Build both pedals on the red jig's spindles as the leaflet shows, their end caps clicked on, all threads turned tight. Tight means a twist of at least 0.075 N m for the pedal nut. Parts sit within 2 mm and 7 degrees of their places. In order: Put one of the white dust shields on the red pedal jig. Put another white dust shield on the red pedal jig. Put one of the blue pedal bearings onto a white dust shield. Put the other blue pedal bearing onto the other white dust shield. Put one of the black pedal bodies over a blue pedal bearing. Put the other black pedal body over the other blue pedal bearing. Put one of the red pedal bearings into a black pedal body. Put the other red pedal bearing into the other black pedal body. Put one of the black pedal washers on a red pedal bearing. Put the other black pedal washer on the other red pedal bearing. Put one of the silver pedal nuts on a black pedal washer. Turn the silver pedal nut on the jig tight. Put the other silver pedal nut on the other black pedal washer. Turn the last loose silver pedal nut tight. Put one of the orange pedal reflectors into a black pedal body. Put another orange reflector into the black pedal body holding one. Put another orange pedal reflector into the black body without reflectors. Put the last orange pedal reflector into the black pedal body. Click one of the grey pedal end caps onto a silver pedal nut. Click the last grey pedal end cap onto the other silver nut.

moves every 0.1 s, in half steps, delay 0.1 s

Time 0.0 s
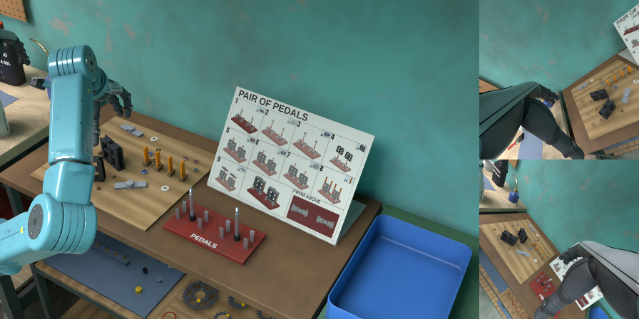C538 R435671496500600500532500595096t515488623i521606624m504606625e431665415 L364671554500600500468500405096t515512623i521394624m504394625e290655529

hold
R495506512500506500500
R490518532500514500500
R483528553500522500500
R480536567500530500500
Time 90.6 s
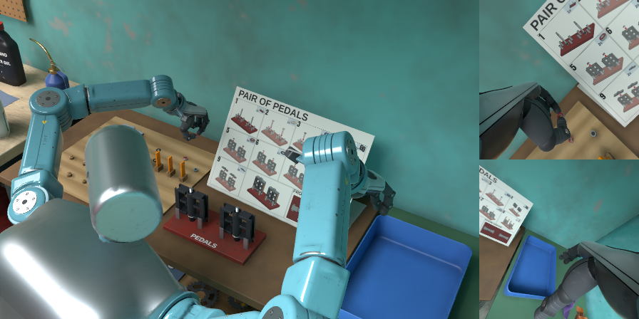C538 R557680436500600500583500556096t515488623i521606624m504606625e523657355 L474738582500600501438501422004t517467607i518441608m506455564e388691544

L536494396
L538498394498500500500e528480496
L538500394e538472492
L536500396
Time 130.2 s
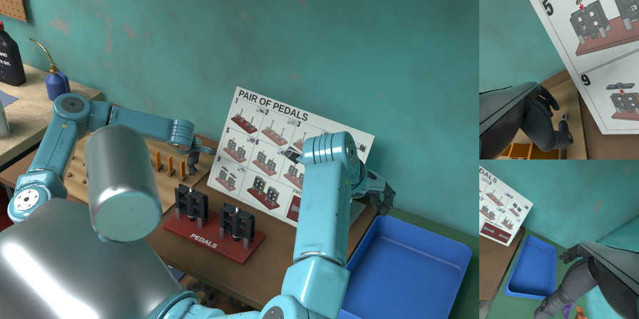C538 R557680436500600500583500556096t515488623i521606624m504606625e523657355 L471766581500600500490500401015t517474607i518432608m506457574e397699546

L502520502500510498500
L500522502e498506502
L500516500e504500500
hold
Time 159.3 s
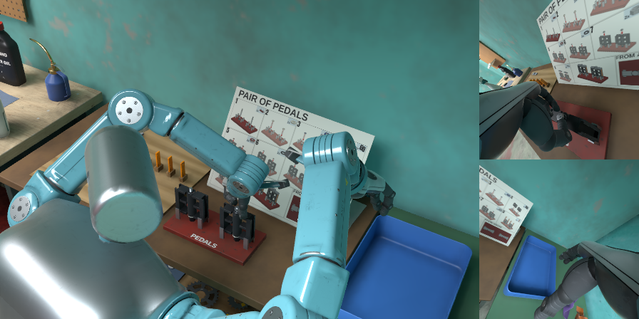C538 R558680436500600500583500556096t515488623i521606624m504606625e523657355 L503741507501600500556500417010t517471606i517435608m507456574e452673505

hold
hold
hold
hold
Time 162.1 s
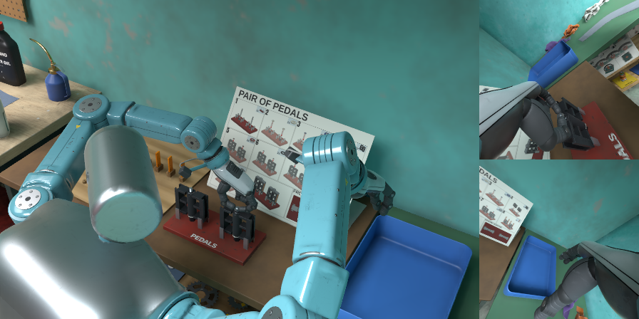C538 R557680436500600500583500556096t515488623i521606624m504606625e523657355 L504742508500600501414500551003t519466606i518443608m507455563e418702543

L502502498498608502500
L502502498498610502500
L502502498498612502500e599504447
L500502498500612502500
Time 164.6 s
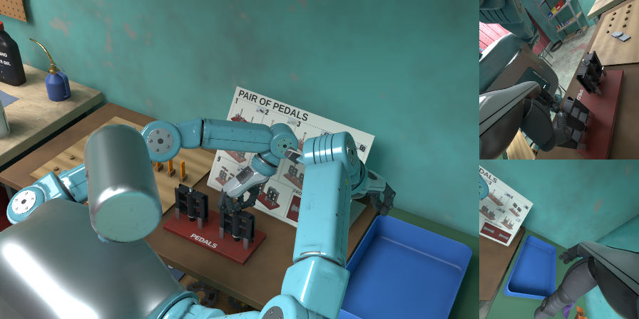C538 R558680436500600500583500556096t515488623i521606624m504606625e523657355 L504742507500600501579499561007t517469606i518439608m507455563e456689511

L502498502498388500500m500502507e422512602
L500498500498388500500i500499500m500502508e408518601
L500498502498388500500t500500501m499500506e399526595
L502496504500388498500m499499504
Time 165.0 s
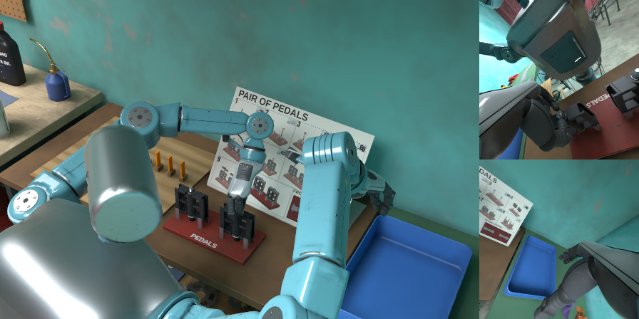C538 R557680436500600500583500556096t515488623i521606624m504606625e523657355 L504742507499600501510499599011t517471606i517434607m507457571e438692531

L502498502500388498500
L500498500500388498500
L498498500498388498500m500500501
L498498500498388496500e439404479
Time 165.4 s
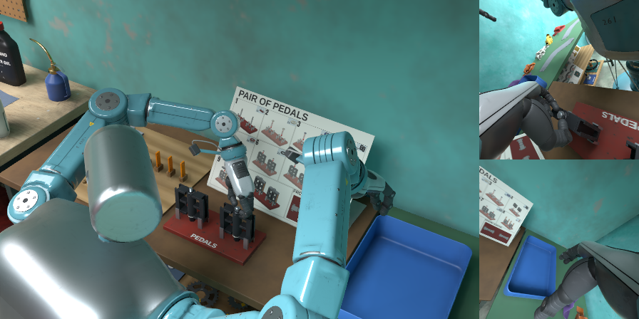C538 R557680436500600500583500556096t515488623i521606624m504606625e523657355 L504742508499600501435498576011t517471607i518434607m506456573e420685538

L498500500500392498500
L498500498500398498500e504348386
L498498500500416498500
L496498502500438498500
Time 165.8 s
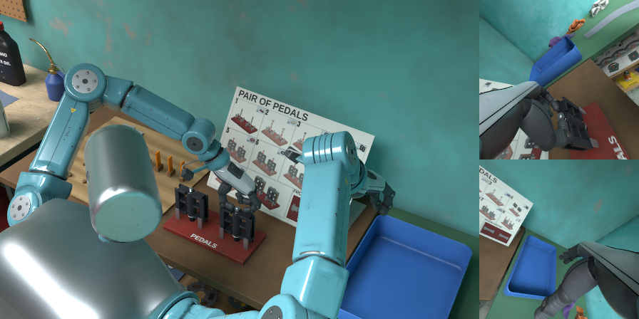C538 R557680436500600500583500556096t515488623i521606624m504606625e523657355 L504742508500600500401500511011t517471607i518434607m506457574e418657518

L496500504500450500500
L498500504500452500500e529460407
L498498502500450500500e524476429
L498500500500438500500e526484431
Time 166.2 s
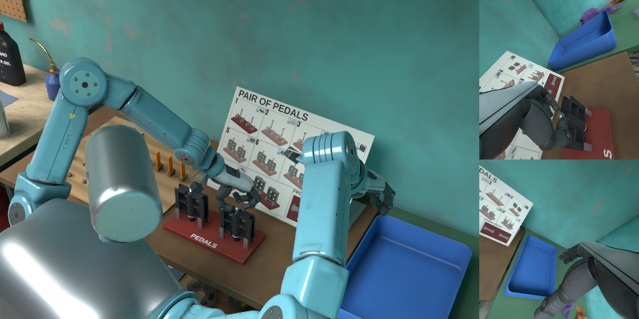C538 R558680436500600500583500556096t515488623i521606624m504606625e523657355 L503742508500600500403500474011t517471607i518434607m506457574e424648499

L498500500500426500500e527492441
L500500498500414500500e528504469
L500500498500402498500e536518498
L500500498500392500500e549534517
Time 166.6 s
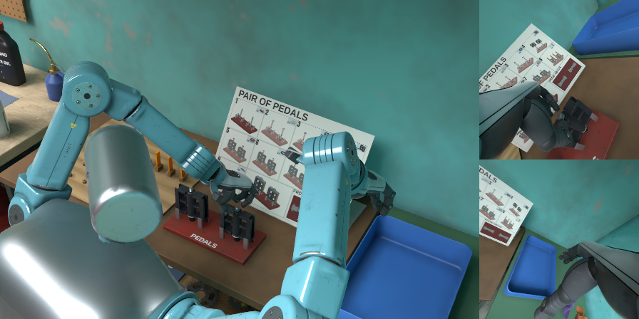C538 R557680436500600500583500556096t515488623i521606624m504606625e523657355 L503742508500600500431500427011t517471607i518434607m506457574e431648492

L500500498500388500500e558548529
L498502496500388500500e566564538
L498502496500388500500e570576542
L498502498500388502500e568588542
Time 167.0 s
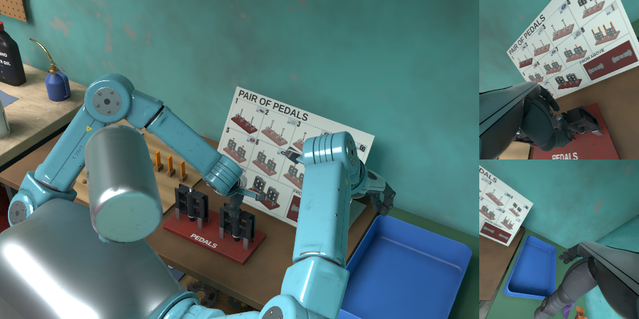C538 R558680436500600500583500556096t515488623i521606624m504606625e523657355 L503742508501600500504500400011t517471607i518434607m506457574e443660499

L500502496498388502500e566600540
L498504496498406502500e550590533
L498504500500446502500
hold
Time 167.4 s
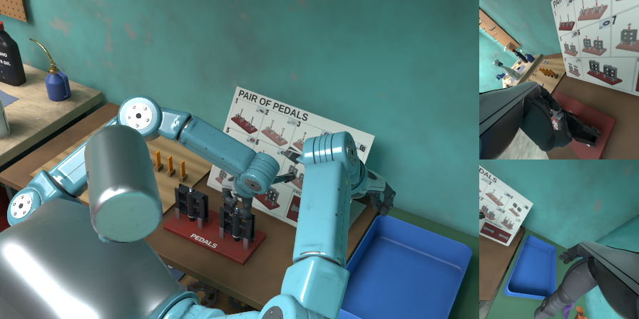C538 R558680436500600500583500556096t515488623i521606624m504606625e523657355 L503742507500600500568500427011t517471607i518434607m506457574e453676505

L500500500500498500500
hold
hold
hold
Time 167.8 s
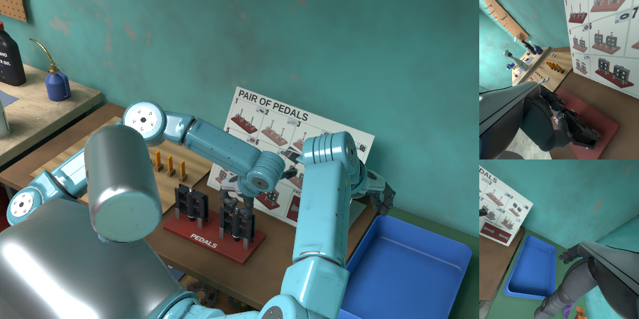C538 R558680436500600500583500556096t515488623i521606624m504606625e523657355 L503742507500600500570500429011t517471607i518434607m506457574e453676505

L500500500500498500500t500498500i500501501e502510508
L500500500500496500500t500495500i500505501e499514512
L500500500500496500500i500505500e499512510
L500500500i501506500e497510510
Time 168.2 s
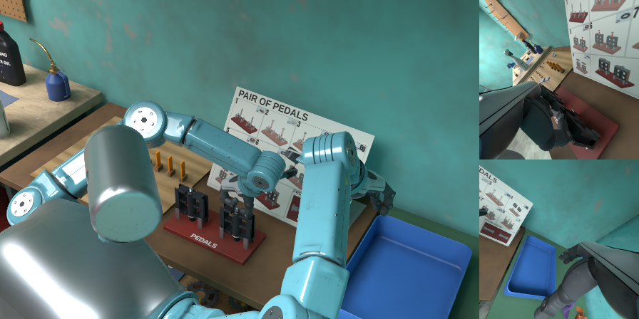C538 R558681436500600500583500556096t515488623i521606624m504606625e523657355 L503742507500600500572500430007t517469607i518436608m506457574e454678507

Li501506500e499512510
Li501505500
Lt500504500i500506500
L500500500500508500500t501495497i501507496m500500499e495510514
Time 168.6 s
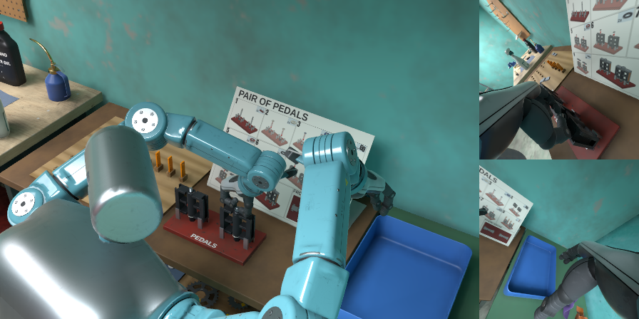C538 R558680436500600500583500556096t515488623i521606624m504606625e523657355 L503742507500600500572500431003t517467607i519442609m506457574e454680508

L500502500500542500500t502487492i503513490m500500497e484524541
L500502502500580500500t502480488i504518485
L502500502500600500500t502481489i504518487m500500497e452474541
L502500502500606500500t502480488i504520486m500500497e440454535
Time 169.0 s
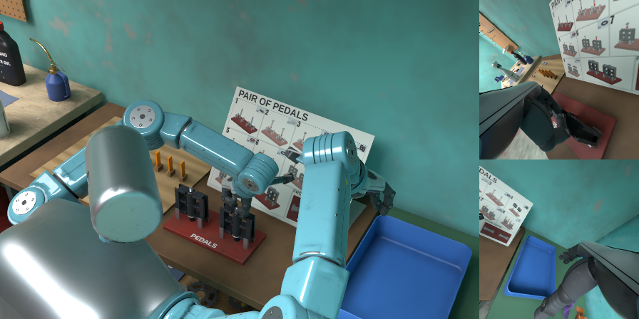C538 R557680436500600500583500556096t515488623i521606624m504606625e523657355 L502742508500600500541500409002t518466606i519443608m506457571e448680516

L502502502500606500500i504520486m500500497
L502502504500604502500m500500497
L502502504500604502500
L502502502500604500500m500500497
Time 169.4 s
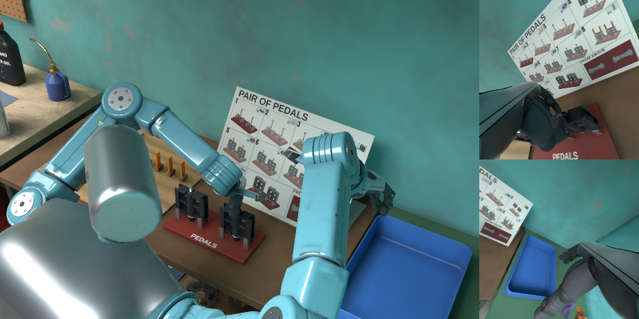C538 R557680436500600500583500556096t515488623i521606624m504606625e523657355 L503742508500600500467500406001t517466606i519443609m506456568e434677526

L502502502498604500500
L502502502498604502500m500500497
L502502502500604500500e429538546
L504502502500604500500
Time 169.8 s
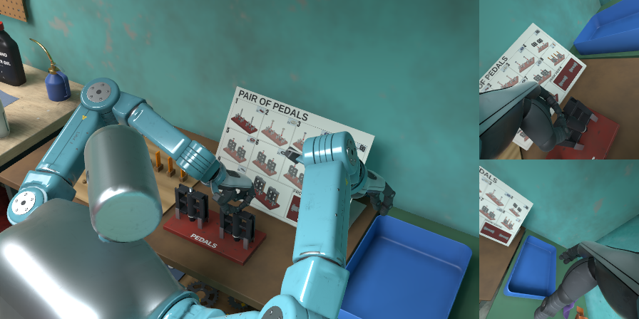C538 R557680436500600500583500556096t515488623i521606624m504606625e523657355 L503742508500600500411500455001t518466606i519443609m506456565e418684538

L504502502500598500500m500499499
L504502502498592500500
L504502502498592500500
L504502502498594500500
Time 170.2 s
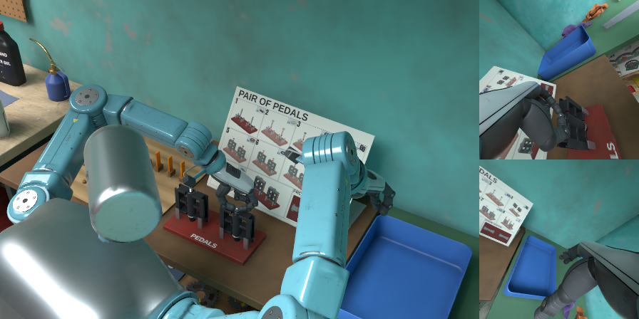C538 R557680436500600500583500556096t515488623i521606624m504606625e523657355 L504742508500600501403500523002t518466606i519443609m506456563e414694542

L504502500498596502500
L504502500500600502500
L504502500498604502500
L502502500498606502500
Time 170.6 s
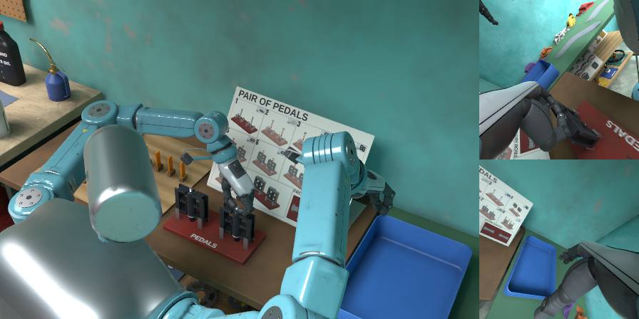C538 R557680436500600500583500556096t515488623i521606624m504606625e523657355 L504742508500600501441499581002t518466606i519443609m506456563e425704541

L502502500498606502500
L502502500500606502500e596498439
L502502498500604502500
L500504498500600502500e582476426
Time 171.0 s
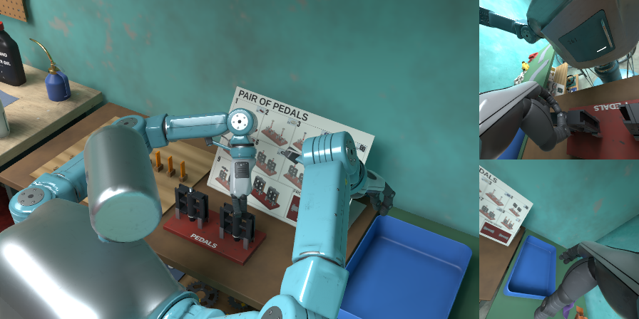C538 R557680436500600500583500556096t515488623i521606624m504606625e523657355 L504742507501600501513499599002t518466606i519442609m506456563e444705529

L500504498498590502500e566462428
L500504498500578502500e550446431
L500504498500568502500e542436428
L500504500502564502500e534436424
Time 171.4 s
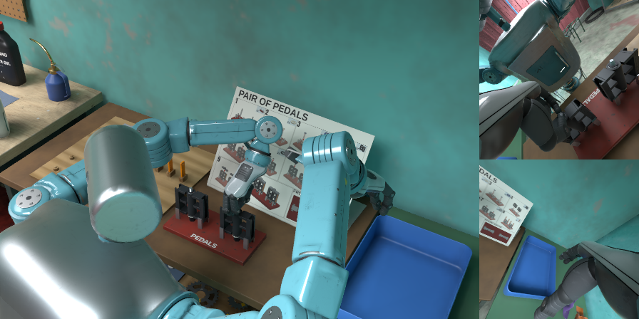C538 R557680436500600500583500556096t515488623i521606624m504606625e523657355 L503742507501600500568500573002t518466606i519442609m506456563e455695515

L500502500502560502500e534450424
L502502500500538502500
L502502500500516500500
hold
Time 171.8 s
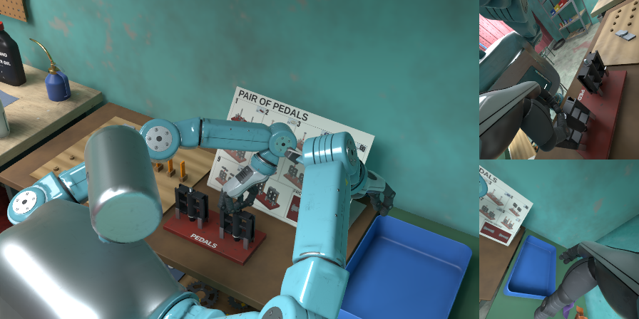C538 R557680436500600500583500556096t515488623i521606624m504606625e523657355 L503742507500600500589500546002t518466606i519442609m506456563e459688506

hold
hold
Lt501490495i502511494
Lt500500499i500501500
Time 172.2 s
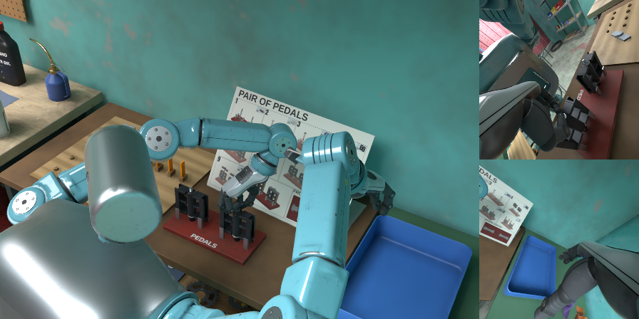C538 R557680436500600500583500556096t515488623i521606624m504606625e523657355 L503742507501600500589499545002t518466606i519442609m506456563e459688506

Lt500501500i500499500
Lt500502500i499498500
Lt500503501i500498500
L500500498500492502500t500504500i500498499
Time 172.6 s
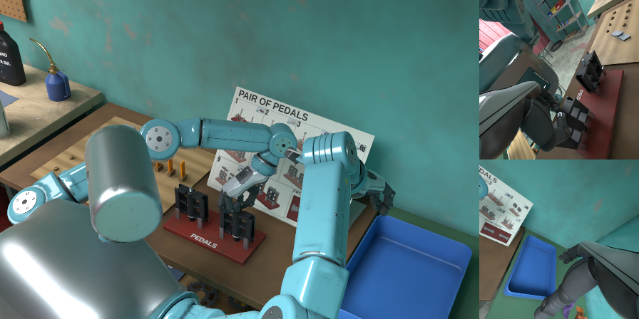C538 R557680436500600500583500556096t515488623i521606624m504606625e523657355 L503742507501600500589499545005t518467606i518440609m506456563e459688506

L500500500500460500500t499505501i499493499m500501504
L502500500500426500500t500503500i499494499m500501507e469514558
L502500502498408500500i499496500m500501507e451522583
L502500502498402500500m500500506e435520591
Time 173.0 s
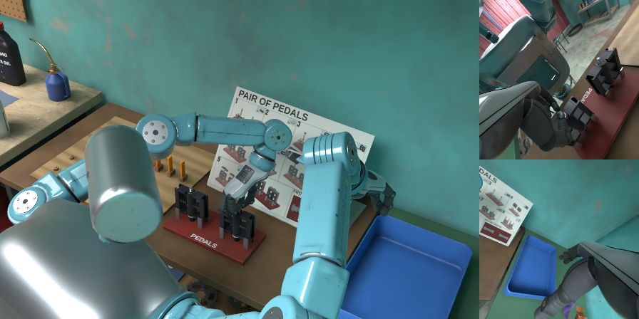C538 R557680436500600500583500556096t515488623i521606624m504606625e523657355 L504742507500600501561499579011t518472607i518434608m506457569e453691516

L500498502498402500500i500501500m500500504e425514588
L500498500498410500500t499500500m500500503e424520578
L500498500498442500500
L502498500498476500500
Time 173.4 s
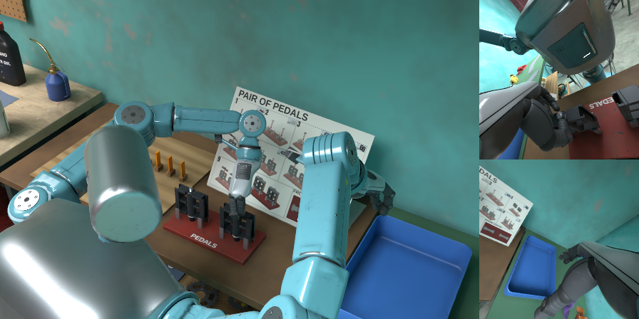C538 R557680436500600500583500556096t515488623i521606624m504606625e523657355 L504742507500600500507500600011t517472607i517435608m506457573e440694530

hold
L500500500
hold
hold
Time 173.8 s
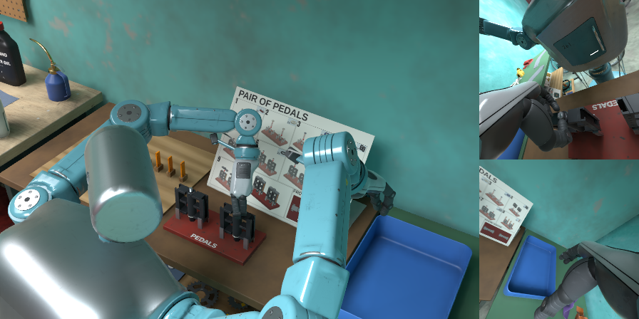C538 R557680436500600500583500556096t515488623i521606624m504606625e523657355 L504742507500600500505500600011t517472607i517435608m506457574e439694531

hold
Lt501495500i501505500e498506502
L498500502
Li500505500e498516506
Lt500498500i500506500
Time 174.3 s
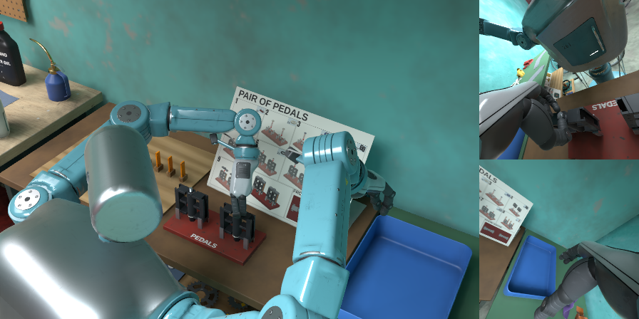C538 R557680436500600500583500556096t515488623i521606624m504606625e523657355 L504742507500600500505500600005t518468607i518439608m506457574e439695531

Li500505500
Lt499498500i500501500
Lt500497500i500500499
L500502500500504500500t500498498i501505497
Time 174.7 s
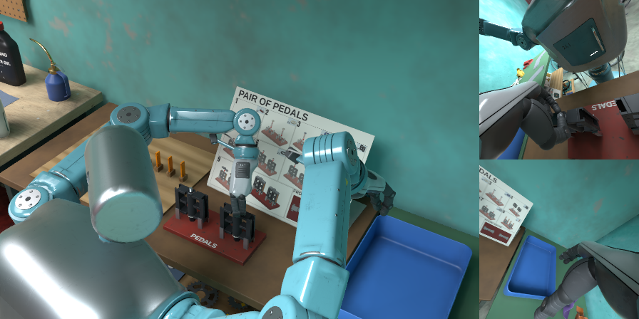C538 R557680436500600500583500556096t515488623i521606624m504606625e523657355 L504742507500600500505500600002t518466607i518441609m506457574e439696532

L500502500500520500500t501491494i502513493m500500498
L500500498500540500500t502484490i504519488m500500497
L500500500502564500500t503481488i505520486m500500497
L500500500502582500500i505521486m500500497
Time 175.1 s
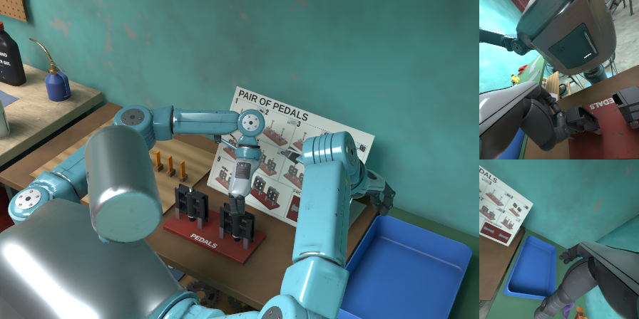C538 R557680436500600500583500556096t515488623i521606624m504606625e523657355 L504742507500600500525500597001t518466606i518442608m506457571e446698527

L498500500500582500500t502480487m500500497e560498437
L498502500500574500500m500500497e546470436
L498502500500570500500m500500497e538450430
L498502500502566500500e532444426
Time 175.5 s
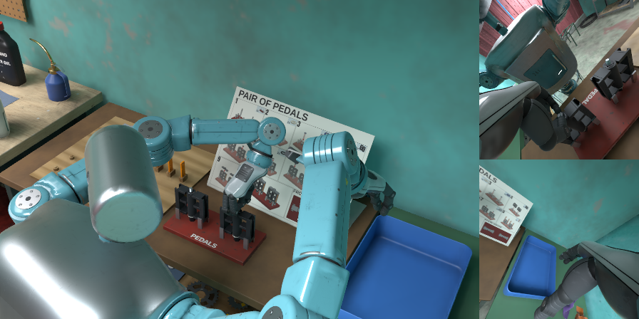C538 R557680436500600500583500556096t515488623i521606624m504606625e523657355 L503742507500600500573500569001t518466607i518442609m506457568e456693513

L498502502500548500500m500500497e523460443
L498502502500524500500
L498502504
Lm500499498
